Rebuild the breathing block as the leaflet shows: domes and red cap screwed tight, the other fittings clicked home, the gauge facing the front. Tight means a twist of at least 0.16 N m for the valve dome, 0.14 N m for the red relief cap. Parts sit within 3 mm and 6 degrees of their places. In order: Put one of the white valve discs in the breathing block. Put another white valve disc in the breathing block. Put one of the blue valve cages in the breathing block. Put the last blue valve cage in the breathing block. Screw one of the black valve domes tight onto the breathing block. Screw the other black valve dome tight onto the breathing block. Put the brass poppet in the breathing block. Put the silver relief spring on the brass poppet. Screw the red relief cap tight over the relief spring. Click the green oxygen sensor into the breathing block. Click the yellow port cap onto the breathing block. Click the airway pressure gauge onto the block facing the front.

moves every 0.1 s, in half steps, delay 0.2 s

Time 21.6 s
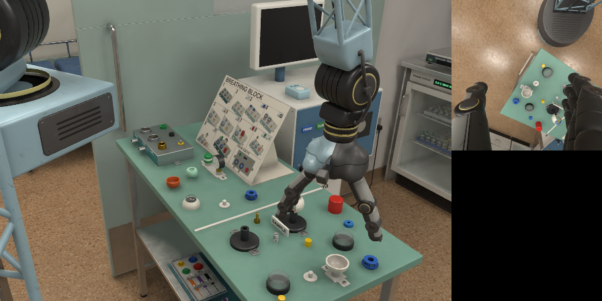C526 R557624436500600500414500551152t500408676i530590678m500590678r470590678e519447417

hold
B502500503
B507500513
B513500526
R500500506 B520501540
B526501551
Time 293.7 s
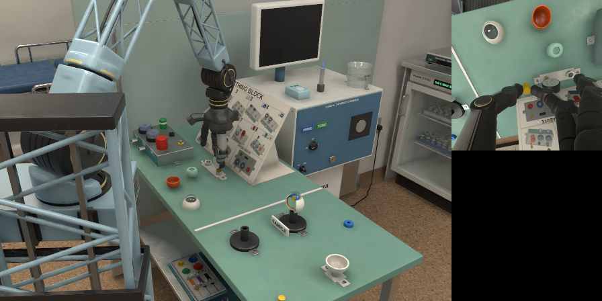C526 R495663582499600505472495596012t500481675i530599675m500517677r470598675e464497524

R421508614502486500500
R423512614502486500500
R425516612502486500500
R430516604502488500500
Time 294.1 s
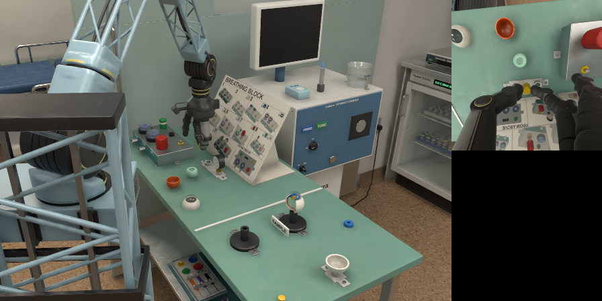C526 R480663605499600505462495592012t500481675i530595676m500517677r470597676e455502536

R436516595502492500500e463542552
R447512577502496500500
R459510560502498500500
R472508540502498500500
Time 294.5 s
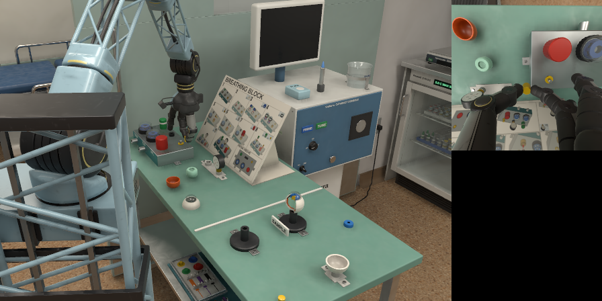C526 R465666626498600504454495589012t500481675i530595676m500517677r470597676e448511547

R484504527
R491502514
R496500506
hold
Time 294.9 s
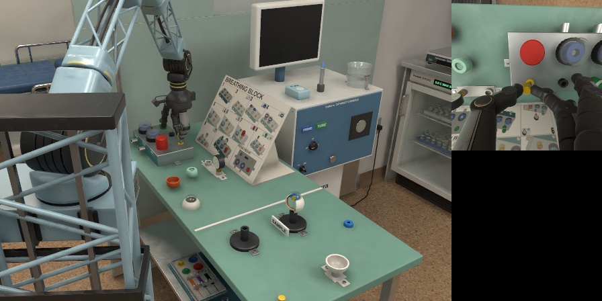C526 R459668636498600505453495588012t500481675i530595676m500517677r470597676e444516553

R500500500
hold
hold
hold
R502504502
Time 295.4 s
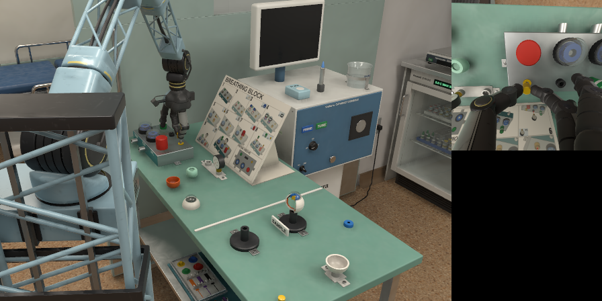C526 R458668636498600505453494588012t500481675i530595676m500517677r470597676e444516553

R506512506
R508518508
R506522508
R502520504
R500518502502500500500
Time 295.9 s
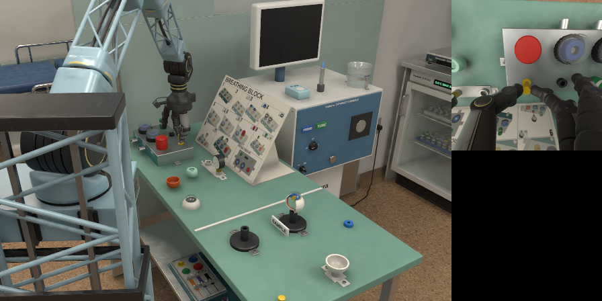C526 R459670638498600505453494588012t500481675i530595676m500517677r470597676e445518554

R500512500
R502508500
hold
R500502500
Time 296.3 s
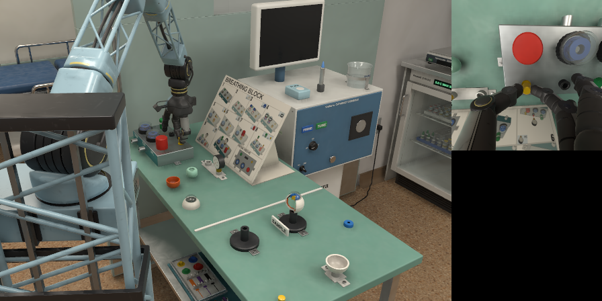C526 R459674638498600506453494588012t500481675i530595676m500516677r470597676e445521556

hold
hold
hold
Rt500521491i500502499m500469485r500501499
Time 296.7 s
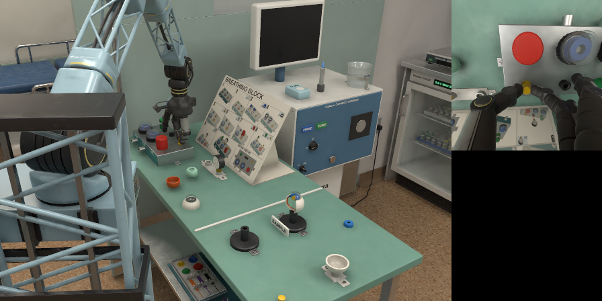C526 R459674638498600506453494588012t500481675i530595676m500516677r470597676e445521556

Rt500531483m500455471
Rt500532482i500501499m500453469r500500499
Rt500532482i500499500r500498500
Rr500498501
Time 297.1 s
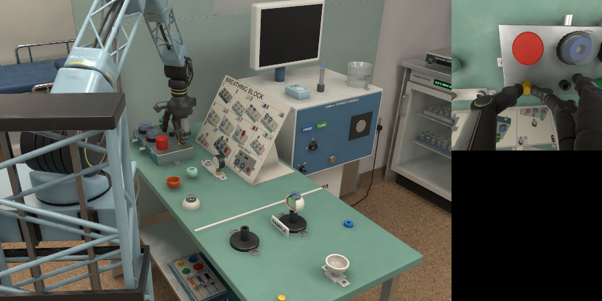C526 R459674638498600506453494588010t500482675i530597676m500516677r470598675e445521556

Rm500452469r500498501
hold
R500502502
R500506502
R500510500
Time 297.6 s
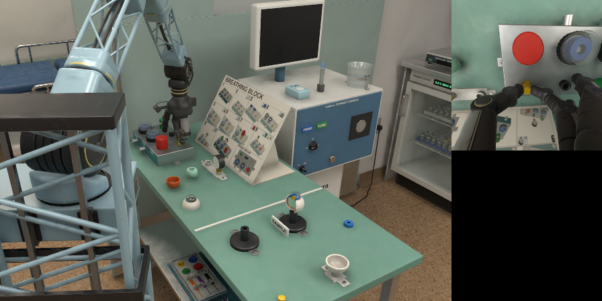C526 R459674638498600506453494588010t500483675i530595676m500516677r470595676e445521556

R500512500
R502516500
R502520502
R502524502
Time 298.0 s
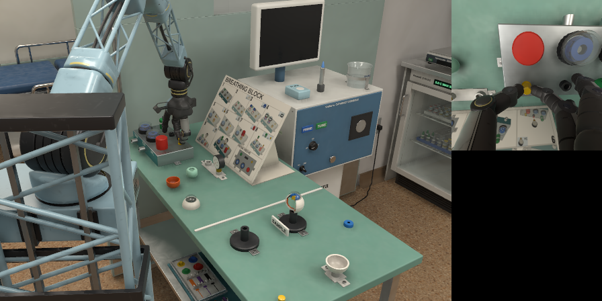C526 R459675638498600506453494588010t500483674i530595676m500516677r470595676e446521556

R500528502
R500530502
R500530502
hold
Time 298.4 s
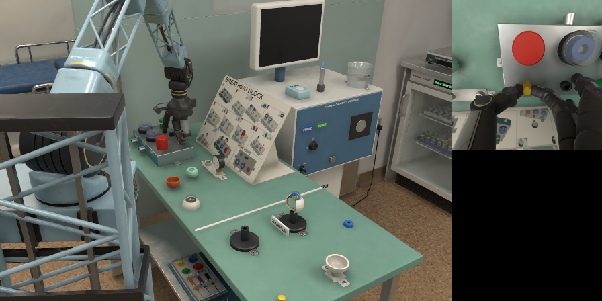C526 R459675638498600507453493588010t500483674i530595676m500516676r470595676e446522557

hold
R500520500
R500512500
R500504500
R500496500
R502494502
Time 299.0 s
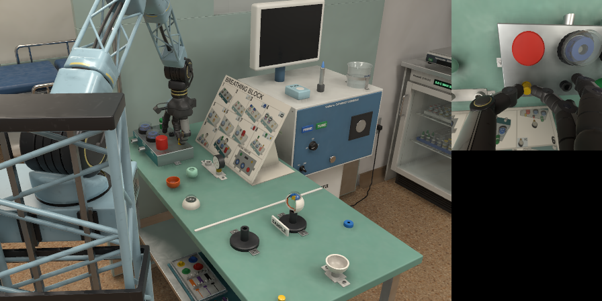C526 R459675638498600507453493588010t500483674i530595676m500516676r470595676e446522556

R502494502
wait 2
R500492500500500500500t500517493m500474488
Rt500501500m500499500
Rt500499500m500501500
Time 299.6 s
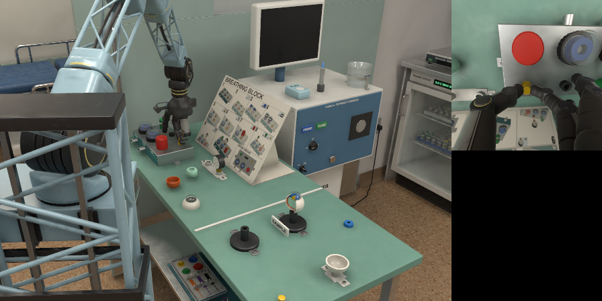C526 R459675638498600506453494588010t500483674i530595676m500516677r470595676e446521556

R502492500
Rt500500499
R500498500t500500499m500500499
Rt500498499m500501499
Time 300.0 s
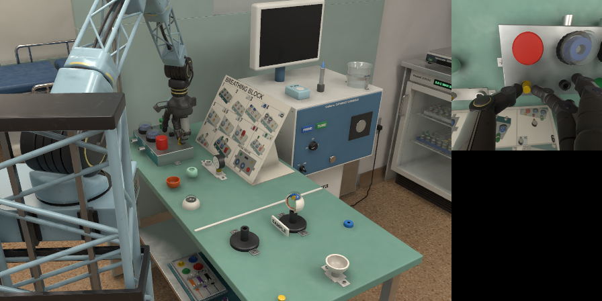C526 R459674638498600506453494588015t500480675i530595676m500518678r470595676e446521556

hold
hold
R500488500t500496501i500508496m500504501r500508496
R502476498500498500500t500494501i500518490m500507501r500516491
R509460488500490500500i500520488r500517491
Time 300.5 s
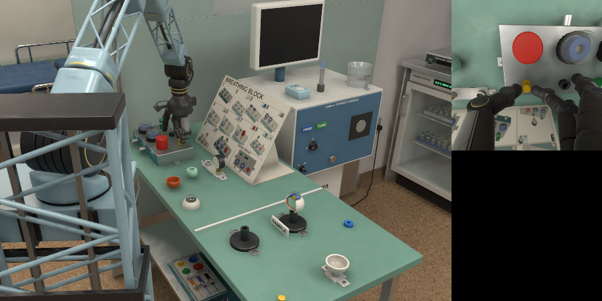C526 R459673638498600506453494588018t500478674i530595676m500519677r470595676e446521556

R519454477500478500500t500495501i500519488r500516490
R536454464500458500500i500513490r500513491
R549460451498440500500i500509493r500512491
R557468443498426502500
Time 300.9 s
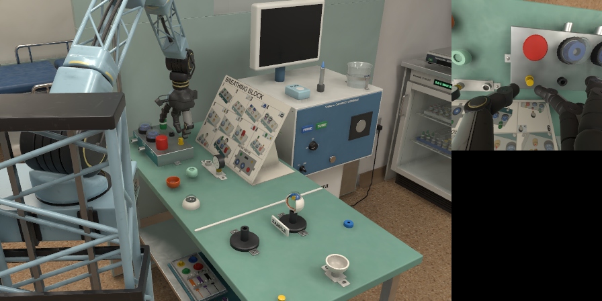C526 R462665635498600506444494583030t500473675i530618663m500526678r470614666e447516552

R560474439498416502500i500503497r500505496
R559482441498410500500
R558488439498408500500
R558498439498410500500
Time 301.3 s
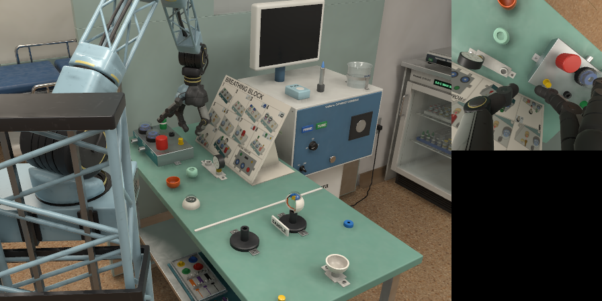C526 R473659624495600503410494543031t500472675i530624658m500526678r470624657e461510541

R562504437498412500500
R564510438498420500500
R560514439498430500500
R553516445500452500500
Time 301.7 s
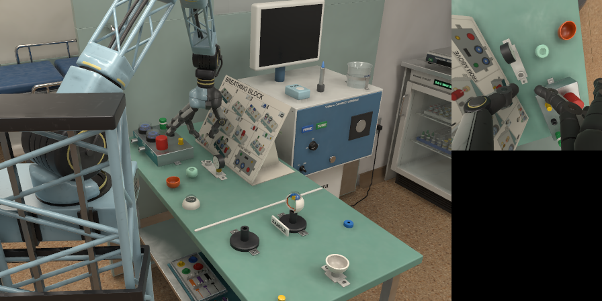C526 R485659612495600499402495481031t500472675i530624657m500526678r470625657e475508532

R545516450500472500500
R532514464500488500500e517500485
R523510475
R513504489
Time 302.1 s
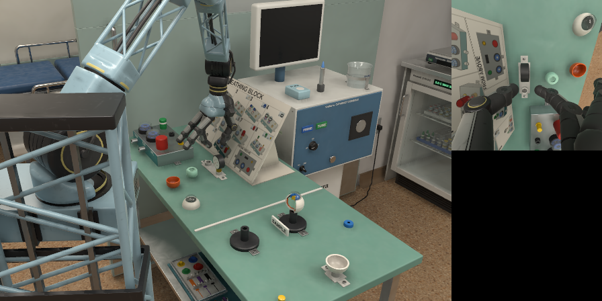C526 R495661602496600498412495454031t500472675i530624657m500526678r470625657e485509524

R506502494
R502500498
hold
hold
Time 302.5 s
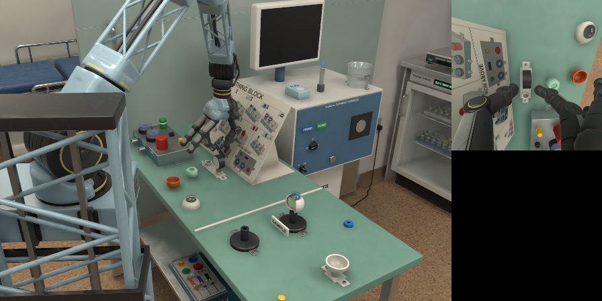C526 R498663599496600498412495452031t500472675i530624657m500526678r470625657e486509523

R498506500500498500500
R498512502500496500500
R496520502498496500500
R498524502498496500500
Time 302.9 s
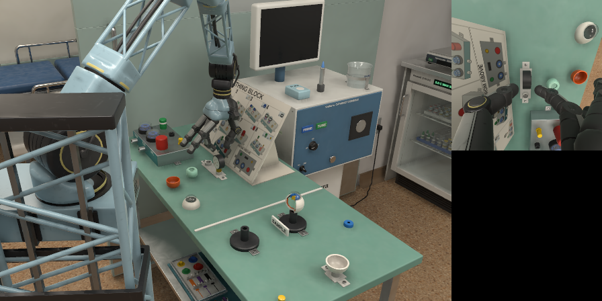C526 R498664599496600498413495451031t500472675i530624657m500526678r470625657e486509523

R498528500500498500500
R500530500
R500532498
R498530500
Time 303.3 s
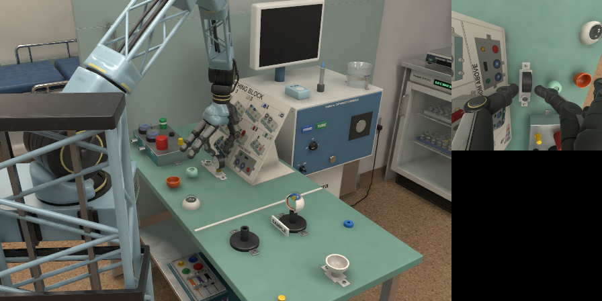C526 R498669599496600497414495450031t500472675i530624657m500526678r470625657e487512526

R498526500
R500520500
R500514500
R500506500
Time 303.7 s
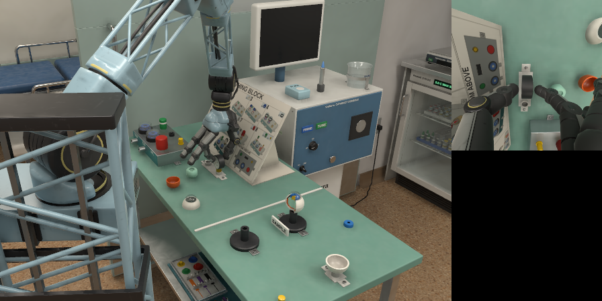C526 R497674599496600497414495450031t500472675i530624657m500526678r470625657e489515528

R500502500
hold
hold
Rt500502500m500497500
Rt500506500m500494500
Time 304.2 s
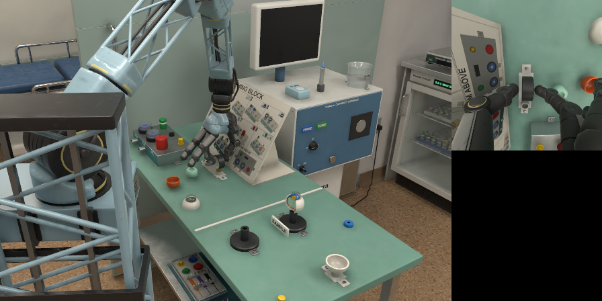C526 R498676599496600497414495450031t500472675i530624657m500526678r470625657e489517529

Rt500509500m500490500
Rt500502500m500496499
Rt500512496i500497503m500481493r500497502
Rt500523490i500494505m500465482r500494505
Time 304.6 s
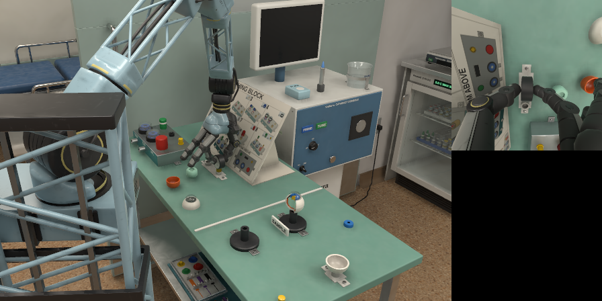C526 R498676599496600497414495450020t500477676i530624657m500520678r470625657e489517529

Rt500531485i500493506m500456474r500492507
Ri500492506r500492506
Rt500530485i500492506m500457474r500492506
Ri500492506r500492506
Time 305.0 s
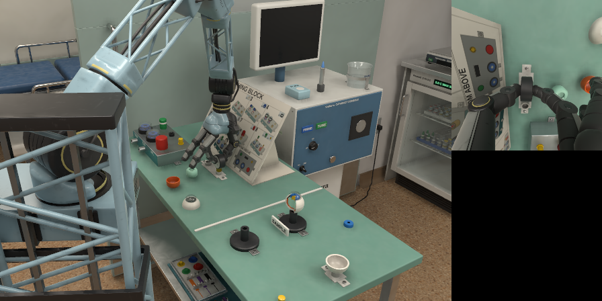C526 R498676599496600497414495450015t500479675i530619662m500517677r470619662e489517529

Ri500492505r500492505
Ri500492505r500492505
Ri500492505r500494504
R500498500i500492505r500493504
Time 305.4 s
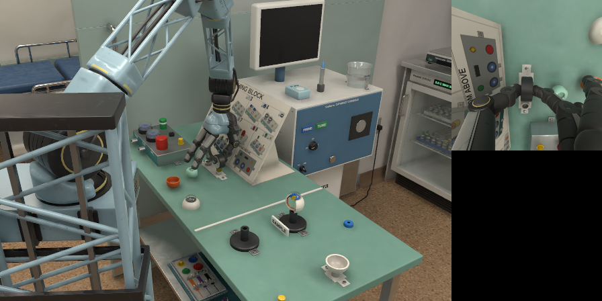C526 R498676599496600497414495450015t500479675i530609668m500518677r470608670e489517529

R500488500i500492504
R498476500i500492504r500497501
R494456506i500494503r500498501
R485442515i500496502r500497501
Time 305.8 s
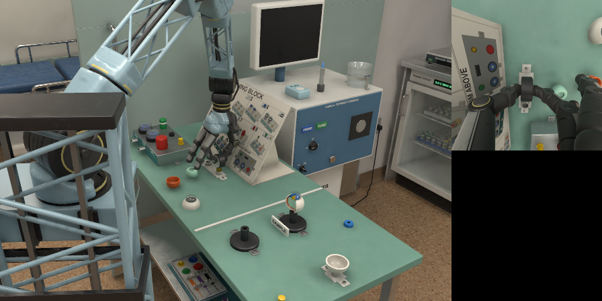C526 R498675599496600497414495450015t500479675i530600674m500518677r470601674e489516529

R468434540
R448434561
R429438584r500496501
R420444598
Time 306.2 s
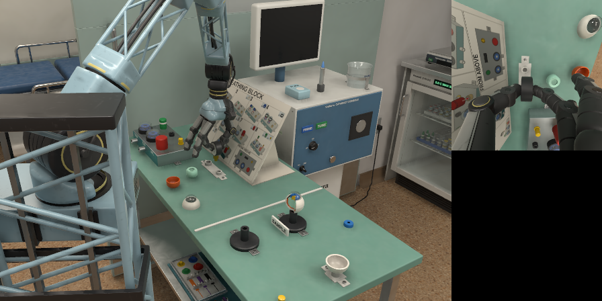C526 R493663604496600498414495450015t500479675i530595676m500518677r470598675e485511526

R414456607
R409472611500498500500
R407488611
R408504609
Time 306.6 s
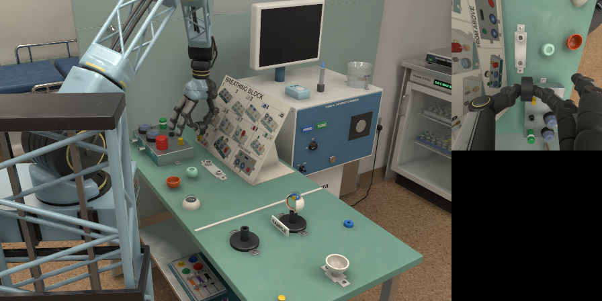C526 R477653624496600497414495450015t500479675i530595676m500518677r470594676e476511533

R416516601
R425526590
R440526573
R453522557
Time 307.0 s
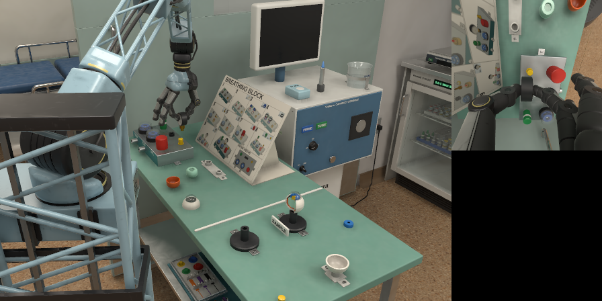C526 R459654645496600496414495449015t500479675i530595676m500518677r470594676e467521548

R470516538
R481512525
R491504514
R496502506
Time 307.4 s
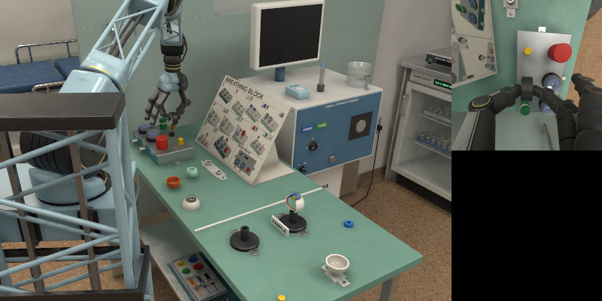C526 R450658655496600497414495449015t500479675i530595676m500518677r470594676e461530557

R500500500502500500500
hold
hold
hold
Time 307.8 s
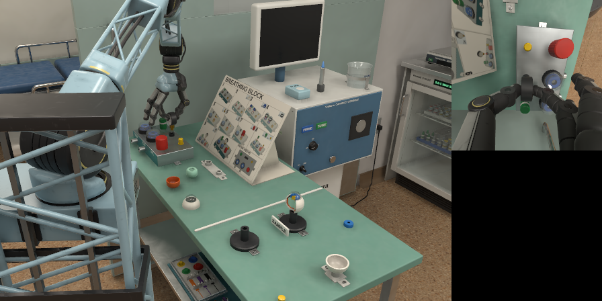C526 R449659656496600497414495449015t500479675i530595676m500518677r470594676e461531559

R500500500
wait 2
R498504502502500498500
R494510502502500496500
R492516504502502494500
R492518504
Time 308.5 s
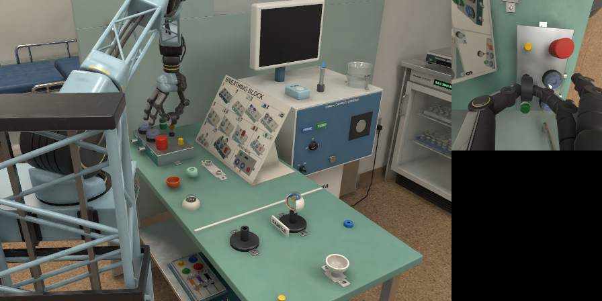C526 R449659657496600498414496449015t500479675i530595676m500518677r470594676e460531558

R496518504
R500516500
R500512500
R500508500
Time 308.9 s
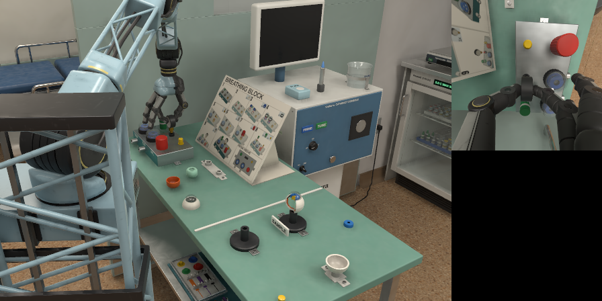C526 R448663657499600499414498450015t500479675i530595676m500518677r470594676e458532560

hold
R500502500
R500500500
hold
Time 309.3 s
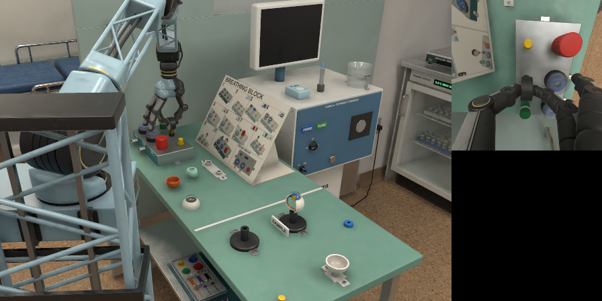C526 R448665657499600499414498450015t500480675i530595676m500518677r470594676e458533561

hold
R500504500
R500508500
R500512500
R500516500
R500520500
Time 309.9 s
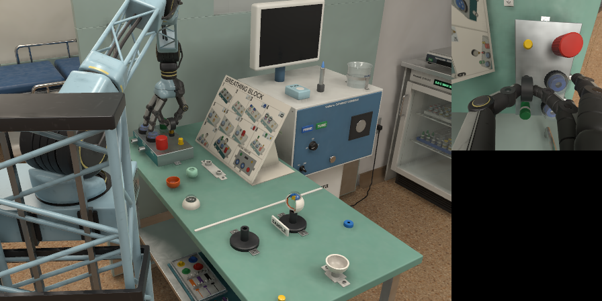C526 R448665657499600499414498450015t500480674i530595676m500518677r470594676e458533561

R500524500
R500526500
R500530500
R500532500
R500534500
hold
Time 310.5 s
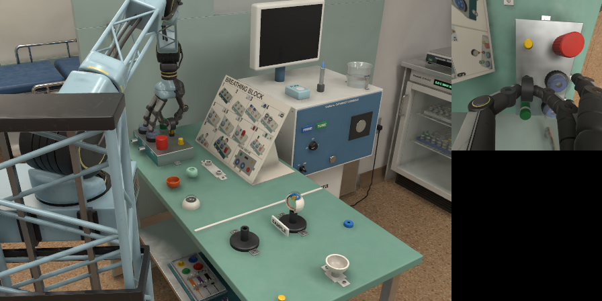C526 R448665657499600500414499450014t500481674i530595676m500518676r470594676e458534561

hold
R498522500
R498510500
R498502500
R498494500
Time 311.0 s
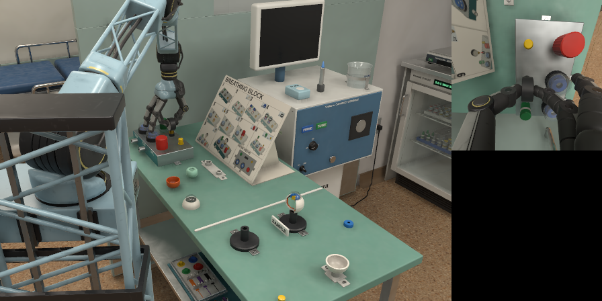C526 R448666657499600500414499450014t500481673i530595676m500519676r470594676e459534561

R498490500
hold
hold
R500490502t500515494m500476490
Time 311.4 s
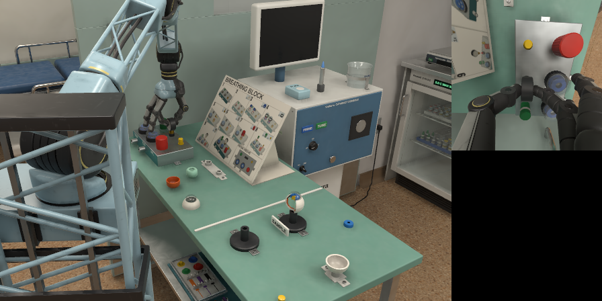C526 R448665657499600499414498450015t500480674i530595676m500518676r470594676e458534561

Rt500501500m500499500
R500488502t500499500m500501500
R500486500
R500480498t500500499m500500499
R500468496t500499499i500502499m500500499r500502499
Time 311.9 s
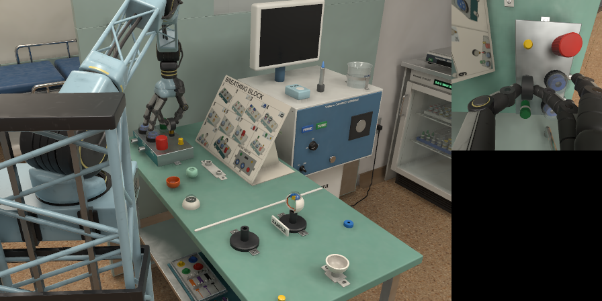C526 R448664657499600499414498450019t500478675i530595676m500521678r470594676e458533560

R500446496
R498428498
R500412500t500498500i500511494m500502500r500512494
R500404500t500497501i500519489m500503501r500519490
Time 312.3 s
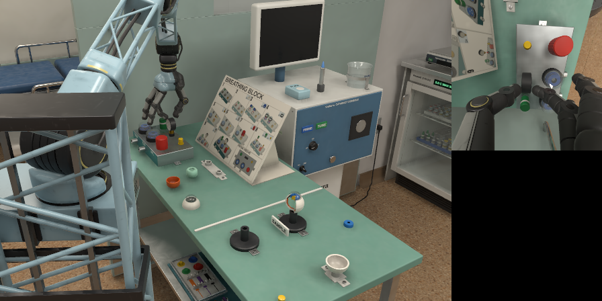C526 R448656657499600499414499450020t500477674i530596675m500521677r470595675e458529558

R500414500i500520488r500518490
R498436500i500517488m500502501r500518488
R498460500t500498501i500511491r500512491
R500474500i500507494r500509493
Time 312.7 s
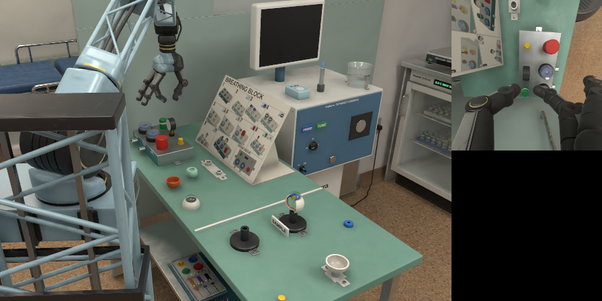C526 R448638657499600500414499450025t500475675i530615665m500523677r470613666e457521553

R500484500i500504496
R500492500r500502498
R500498500i500502499
hold
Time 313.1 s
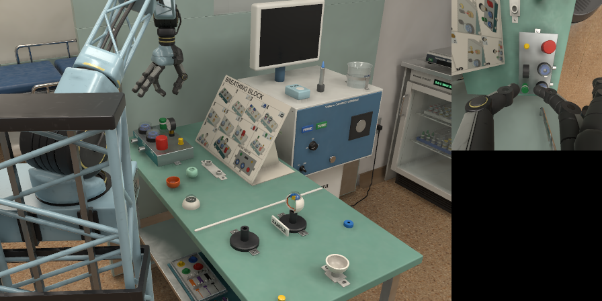C526 R448633657499600499414499450027t500474675i530623658m500524678r470624658e457519551

hold
hold
hold
hold
